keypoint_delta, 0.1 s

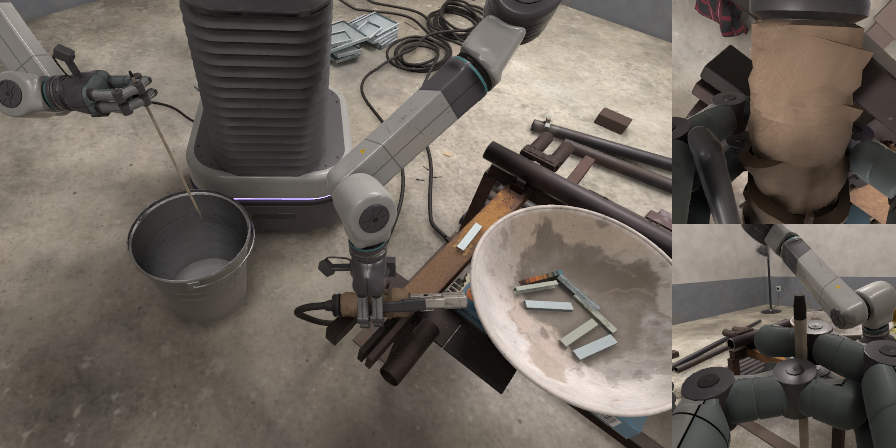R -286 416 633, 99 -16 -6, -6 -2 -100, 0, tips 0 23 97, 12 -6 130, -12 -6 130. L 105 678 361, 16 96 -24, 15 21 96, 12, tips 0 23 142, 12 -9 143, -12 -4 143. Camera 1047, 4 76 64, 100 -6 0

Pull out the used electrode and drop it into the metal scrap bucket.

R506532499503518498501519489t500499507i500491492m500491492 L501501496489499483487504507t500480491i500505498m500510496
